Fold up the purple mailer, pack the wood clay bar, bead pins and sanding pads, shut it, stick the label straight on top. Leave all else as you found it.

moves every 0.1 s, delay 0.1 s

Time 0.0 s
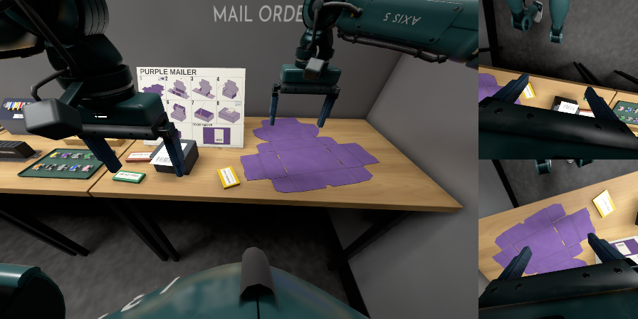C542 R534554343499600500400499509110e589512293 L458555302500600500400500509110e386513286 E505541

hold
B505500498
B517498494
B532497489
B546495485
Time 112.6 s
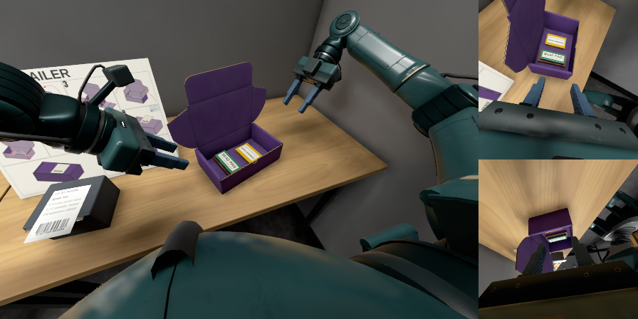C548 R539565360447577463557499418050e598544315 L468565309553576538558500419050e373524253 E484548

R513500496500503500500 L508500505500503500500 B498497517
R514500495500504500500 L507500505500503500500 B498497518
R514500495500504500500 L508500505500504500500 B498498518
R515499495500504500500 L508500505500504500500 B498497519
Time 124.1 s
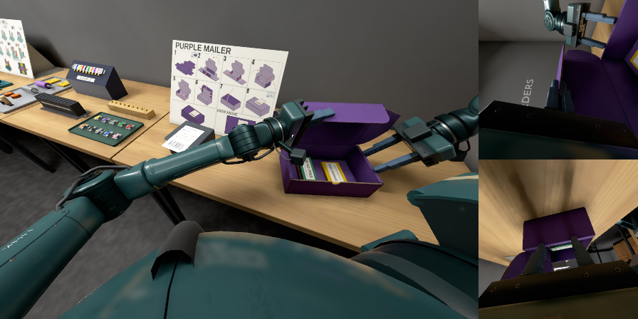C548 R587584324434575505493501400049e629536247 L553554334594487532503595532003e433575291 E484548

L502508505511499500500
L502506504
hold
hold
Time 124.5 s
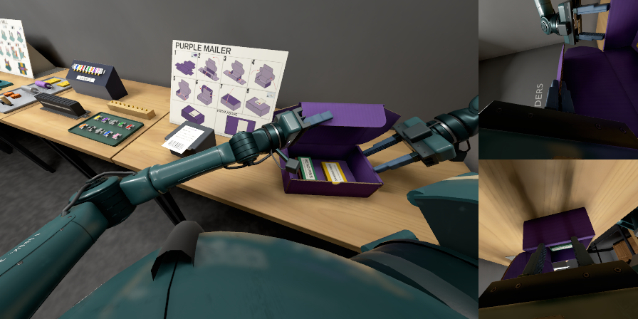C548 R587584324434575505493501400049e629536247 L553556334594481530504589545002e433576290 E484548

L502505505498499501528
hold
hold
hold
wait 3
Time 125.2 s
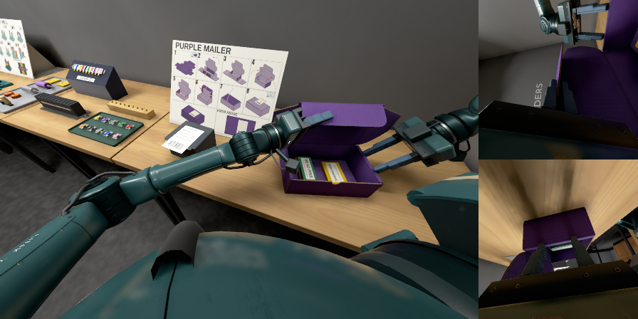C548 R587584324434575505493501400049e629536247 L553556335594482530503590544018e433576290 E484548

L502502503
hold
L502502502500500500500
L500501501496500500513
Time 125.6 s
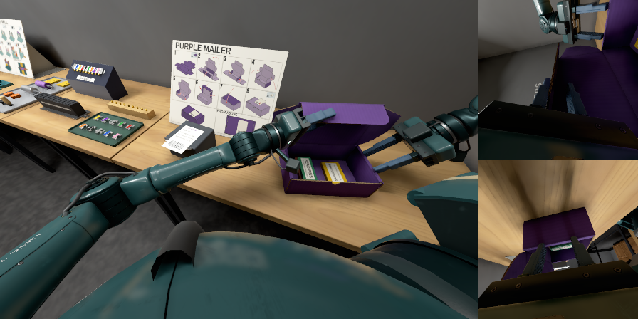C548 R587584324434575505493501400049e629536247 L553556335593482531503590544031e433577290 E484548

L495499499488500501500
L491496498483500501500e490499499
L491495497481500501500
L491496497481500501500
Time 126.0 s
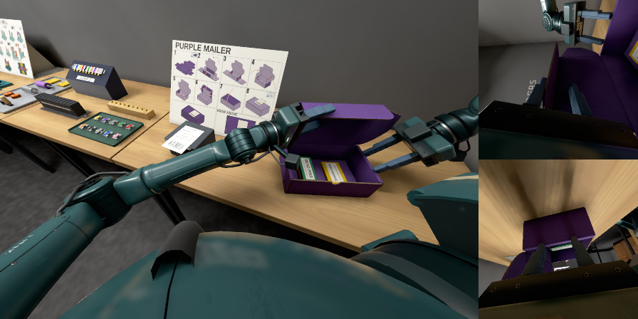C548 R587584324434575505493501400049e629536247 L550554333594490534502597524044e430577290 E484548

L490496497482500501500
L485494496482500501500
L477490494482500501500
L472488492481500501500
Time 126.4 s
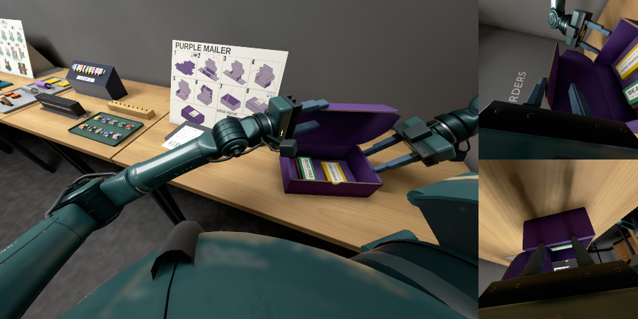C548 R587584324434575505493501400049e629536247 L543551331594501535500600498044e424576289 E484548

L471488492481500501500
L474491494482500501500
L478497498482499502500
L483505502482498504460
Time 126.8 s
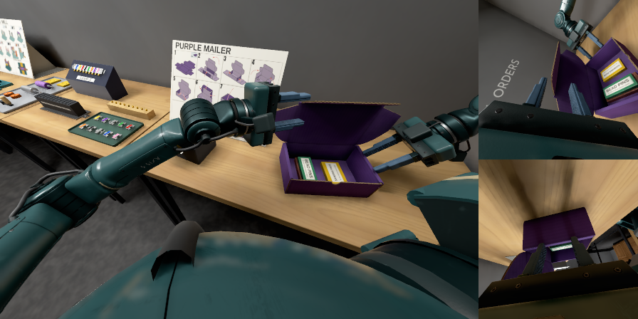C548 R587584324434575505493501400049e629536247 L531547327593512534498596472044e415572288 E484548

L487512505482497506460
L489514507483496506460
L489515508483496506500
L489516508482496506500
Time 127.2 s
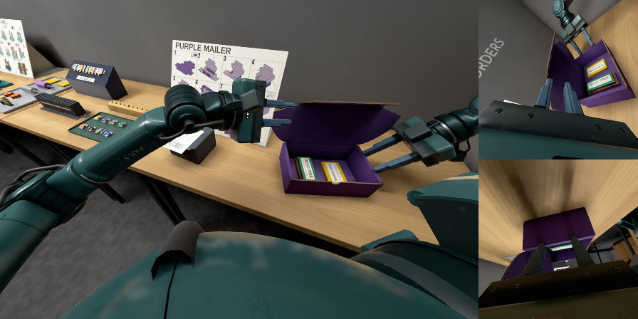C548 R587584324434575505493501400049e629536247 L525552329590528533492585448014e412568288 E484548

L489516507482496506500
L490516507482496506500
L489516508482497506500
L489516507483497506500
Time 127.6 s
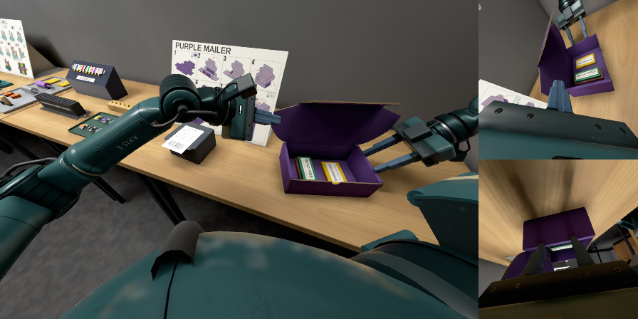C548 R587584324434575505493501400049e629536247 L520559332585544529489568428000e411565289 E484548

L489516507483496506500
L490516509482496507500
L491515512482496507500
L493513515482496506500
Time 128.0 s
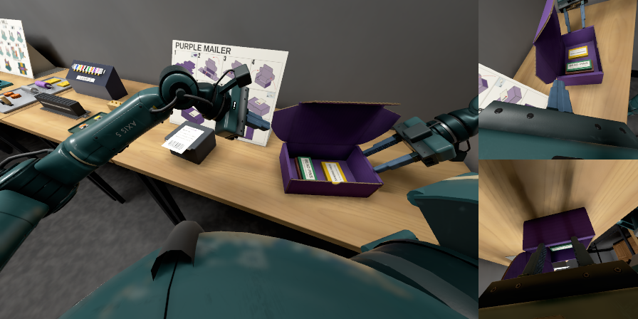C548 R587584324434575505493501400049e629536247 L516565335579558520488546412000e412562290 E484548

L495511517483496506500
L498508519483497506500
L500506520482497506500
L502505521482496506500
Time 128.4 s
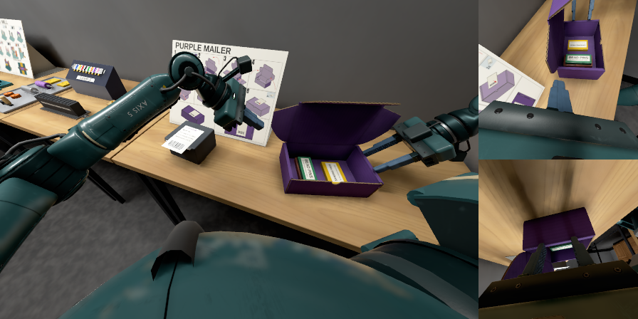C548 R587584324434575505493501400049e629536247 L514568342573568507490522403000e419557294 E484548

L503504521483496507500
L507503519486497506500
L513501517491498503500
L513501513496499501500
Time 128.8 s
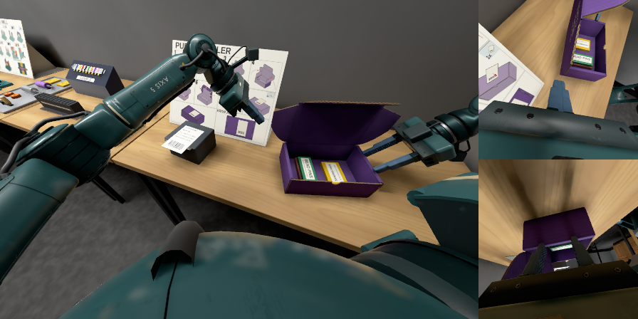C548 R587584324434575505493501400049e629536247 L517568349567574496493501400000e432550298 E484548

L508501508
hold
hold
hold
L510503501
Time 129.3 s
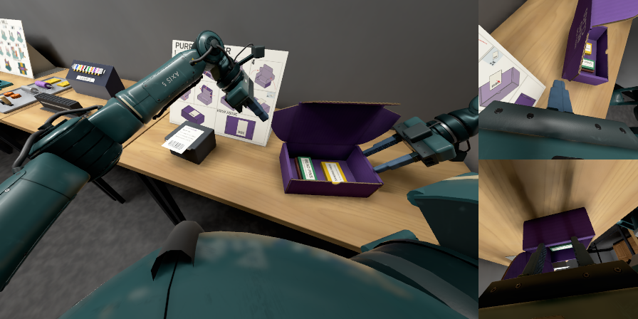C548 R587584324434575505493501400049e629536247 L519568351567574496493500400000e435549299 E484548

L518504499
L519503493500500499500
L514502487500500496500
L507503481499500490500
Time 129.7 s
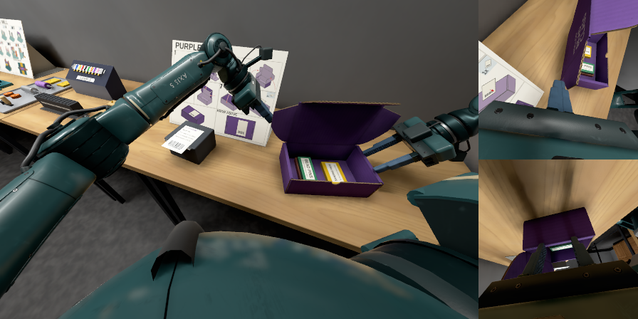C548 R587584324434575505493501400049e629536247 L524569348568573496493501400000e437550299 E484548

L505502477499500485500
L509501474498500482500
L515501474498500482500
L520501478499496483500
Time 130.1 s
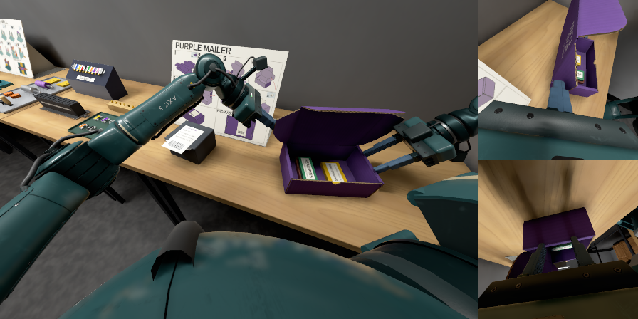C548 R587584324434575505493501400049e629536247 L527569338582557495494500400000e427564294 E484548

L522501483500491485500
L523501489500489486500
L524500494500488487500
L525501501501486491500
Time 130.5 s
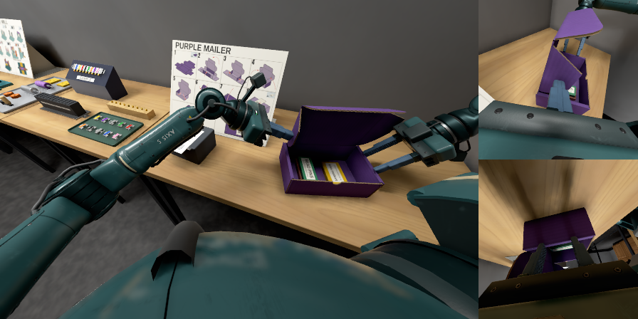C548 R587584324434575505493501400050e629536247 L535569332592538507507500400000e425575289 E484548

R501515500499500497500 L526502507501483495500
L526502513500483498500
L524501516500484499500
L519501520500489500500
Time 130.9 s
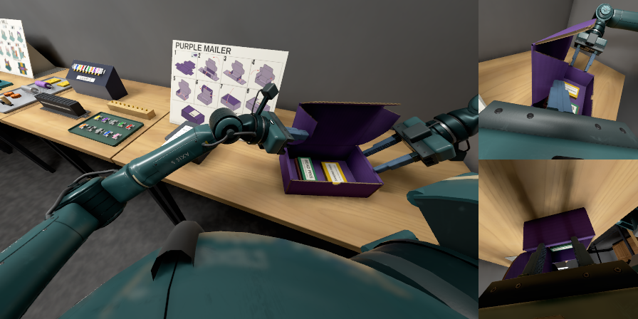C548 R587584324434575505494501400050e629536248 L545569334591531528530500405000e431576290 E484548

L513502521
L507502520
L503502515
L501502509
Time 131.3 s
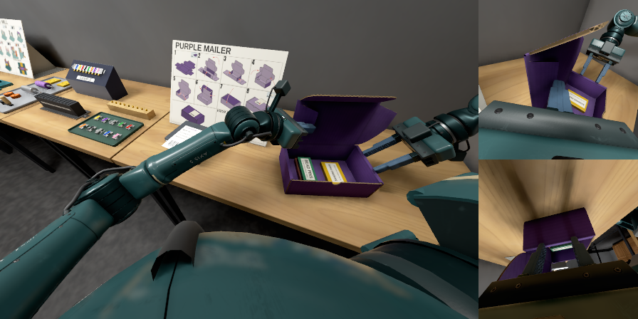C548 R587584324434575505494501400050e629536248 L549569341589530534536500407000e436574292 E484548

L501501505
hold
L501501501
L501501491
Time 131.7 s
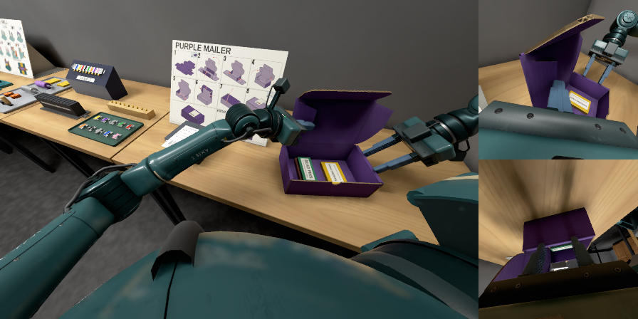C548 R587584324434575505493501400050e629536248 L549569342589531534536500407000e436574292 E484548

L500502478
L499502465
R500514500 L497501458
L496500462
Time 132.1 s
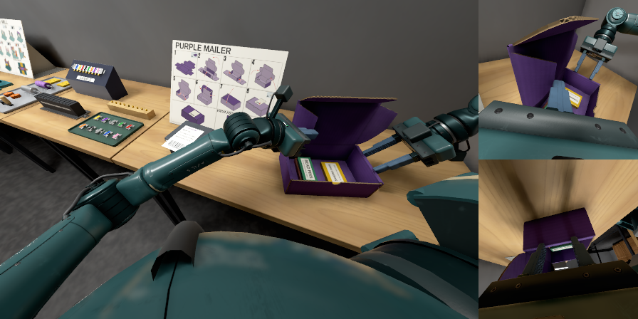C548 R587584324434575505493501400050e629536247 L548569329589530535536500407000e433580288 E484548

L496500473
L498501486
hold
L501502501
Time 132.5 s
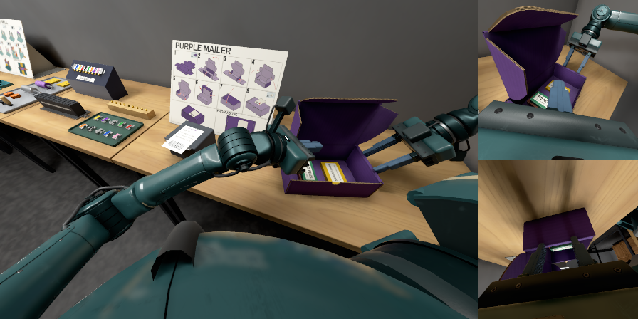C548 R587584324434575505494501400050e629536248 L546568321589530535536500407000e431583286 E484548

hold
hold
hold
L491503500499505506540
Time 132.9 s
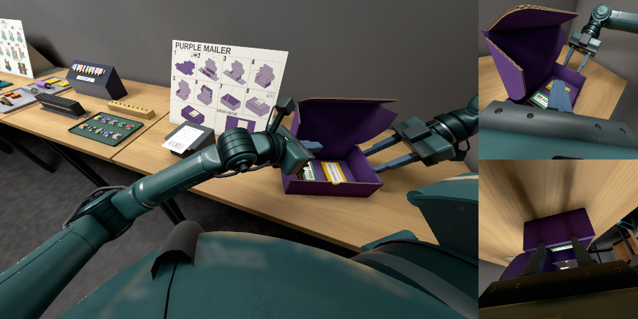C548 R587584324434575505494501400050e629536247 L546569321589531535536500407000e431583286 E484548

L481505499498509512540
L475505499497511515540
L475507499497512516540
L475508502497512516534
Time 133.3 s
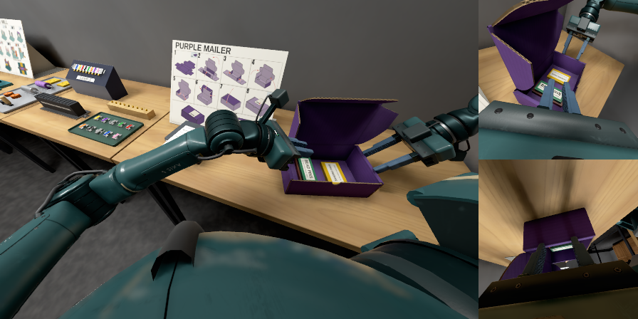C548 R587584324434575505493501400050e629536247 L537571320585548521522503402025e423571291 E484548

R501513499 L479511507497512516500
R502506498 L489514513497512516500
R506497497499500498460 L500518517497512516500
R512488499499500499460 L505522513497511515500
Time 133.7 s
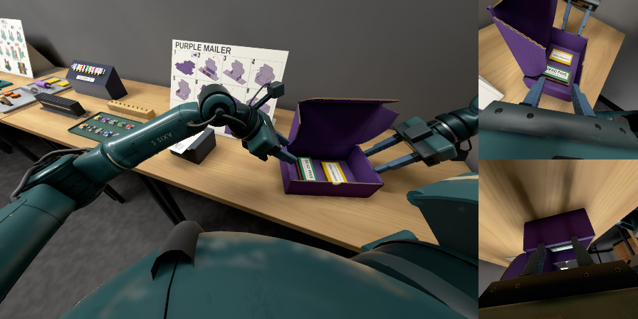C548 R588584323435576504494500400046e629536246 L531576324574568504504502400050e425562294 E484548

R519477504500500500460 L504524507498510514500
R527472509500500500463 L502523503499507509500
R532471514500500501500 L502519502
R533472519 L501518500
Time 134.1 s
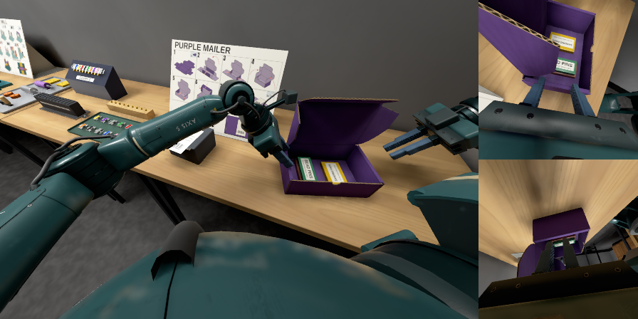C548 R598573326435576504493500400010e629536249 L533584326565576496493500400050e432560296 E484548

R529477525500500501500 L500518500
R520489536500500501500 L501519500
R509499543500500501500
R496503537
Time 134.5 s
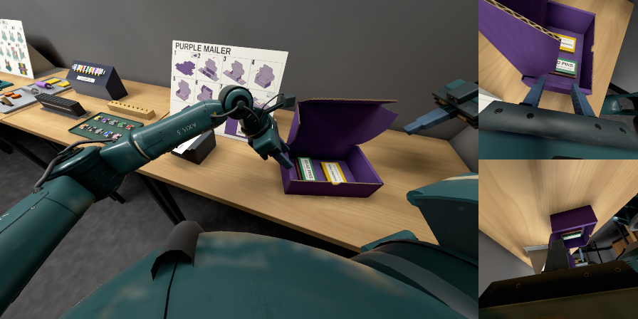C548 R607567340433575504494500400000e628538265 L533584326566575496493501400050e432561296 E484548

R489503526
R491501514
hold
hold
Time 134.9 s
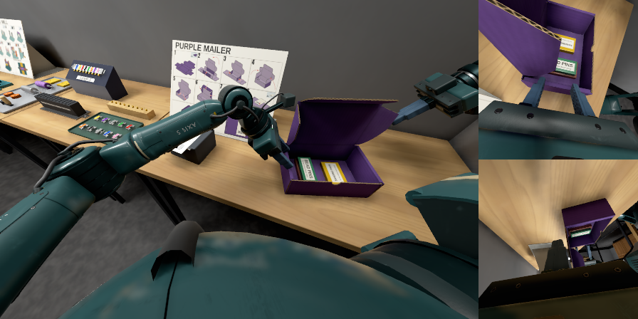C548 R604567346434575504494500400000e627539272 L533584326567575496493501400050e432561296 E484548

R501502501
hold
hold
R502502501
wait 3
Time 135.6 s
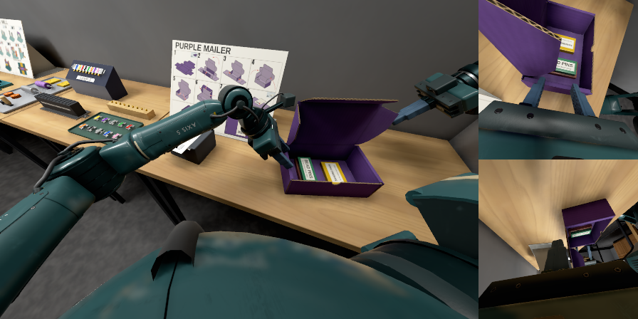C548 R604567346434575504494500400000e627539272 L533584326567575496493501400050e431561296 E484548

R492503502
R484505502500500501500
R482505497500499502500
R487504490500499504500
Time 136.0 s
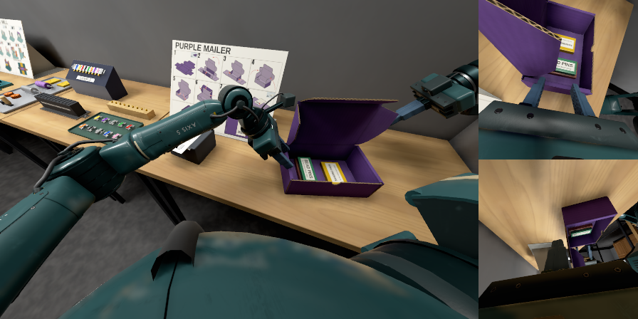C548 R600568346433574504494500400000e628539270 L533584326567575496493501400050e432561296 E484548

R492502482500500510500
R494502476500500515500
R489502474501500518500
R485501475501501519500
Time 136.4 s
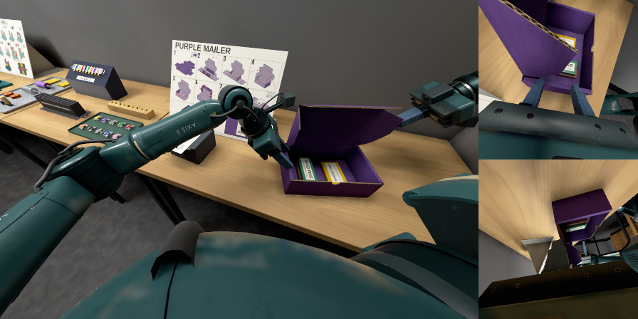C548 R596568338422563505494500400000e629537260 L533584326566575496493501400050e431561296 E484548

R480501480501504518500
R479501486501508516500e500502470
R478501492502511514500e500509472
R478500497502512513500e499513472
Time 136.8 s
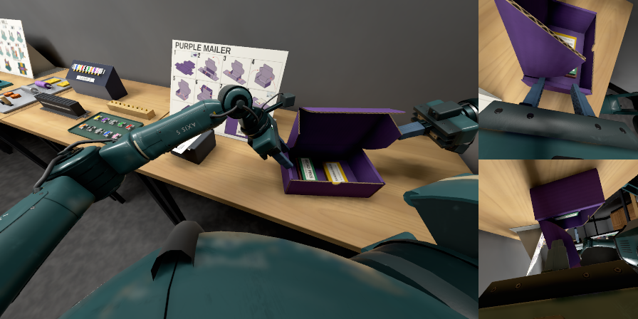C548 R588568330410542514485500401000e629537247 L533584326567575496493501400050e431561296 E484548

R476500503502514509500e498512475
R476502509501516505500e497513477 Le502506499
R477502515501517502500e497512483
R480501520500517500500e498511489
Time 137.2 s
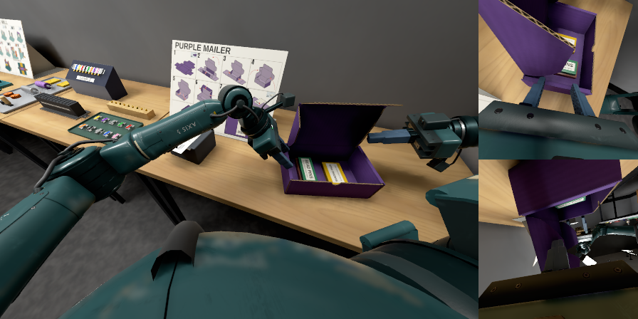C548 R578568332411531534464500407000e628543238 L533584326566575495493500400050e432561296 E484548

R486501522500511500500e500511503
R492500522e502510513
R497502519e502509517
R499502515e501508514
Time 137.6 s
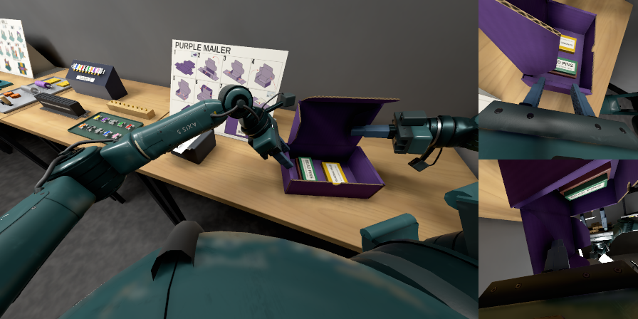C548 R573568340416530545453500412000e628547241 L533585326566575495493500400050e432561296 E484548

R501502509
hold
hold
R500502500
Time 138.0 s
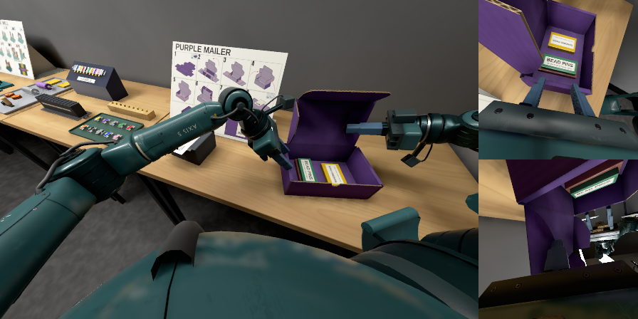C548 R573569342416531545453500412000e628549243 L533586326567575496493500400050e432562296 E484548

R499501490e498506489
R499501477
R500501464 L500518500
R501500456
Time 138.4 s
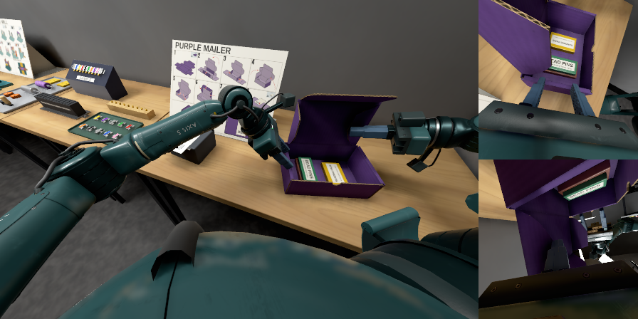C548 R572568333416531545453500412000e626550234 L533585326567574495493500400050e432561296 E484548

R502500460
R503500470
R502500485
R501501495
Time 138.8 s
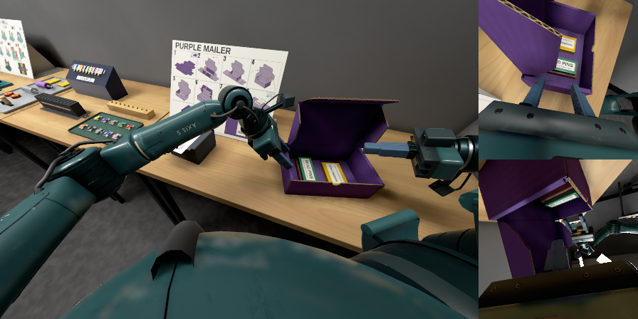C548 R573568320416531545452501412000e621551220 L533585326567574496493500400050e432561296 E484548

hold
hold
R501501502
R501500502499500500500
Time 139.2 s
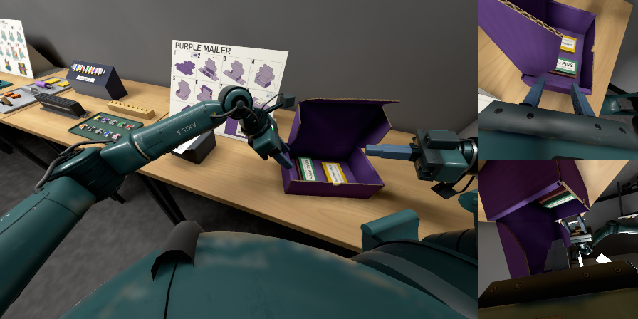C548 R573568319416531545453500412000e621551220 L533585326567574496493500400050e432561296 E484548

R501491499497498498500
R500481496495495495540
R499470495493492492540
R499464496492490491540
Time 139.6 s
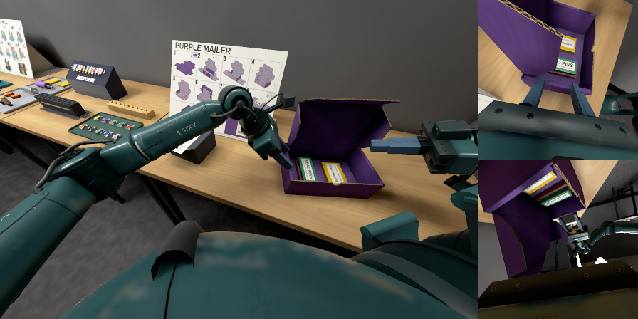C548 R572560318416539537459498409011e623546223 L533585326567574496493500400050e432562296 E484548

R498460499491490490540
R496460504491490490534
R495461511491489490500
R494464517491489491500
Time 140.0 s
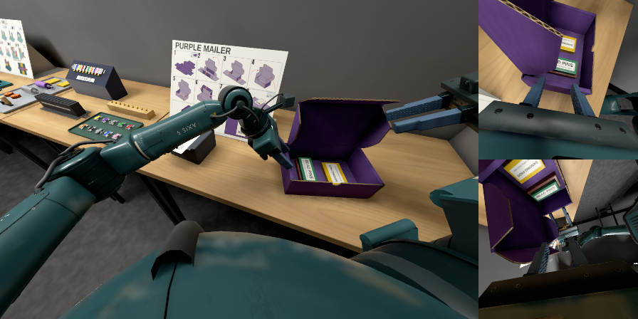C548 R571543318419556518472491404047e628538239 L533585326567574496493500400050e432562296 E484548

R494476527491490491500
R495489536491490491500
R496501542491489490500
R496508542491490490500
